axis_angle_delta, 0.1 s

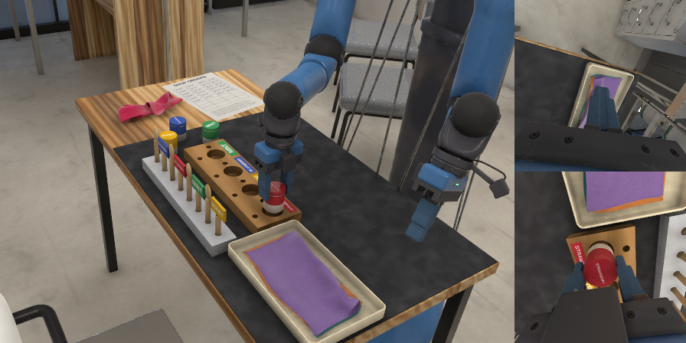R 464 45 86, 0 0 -100, 100 -4 0, 47. L 412 384 188, 40 6 -91, 90 12 41, 0. Base. Camera 1084 809 790, -50 -67 -56, -82 57 6

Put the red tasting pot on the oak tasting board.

right position: 0.1 -0.1 -0.3; gripper: 4.2
left position: 0.0 0.0 0.0
base: 0.0 0.0 0.0
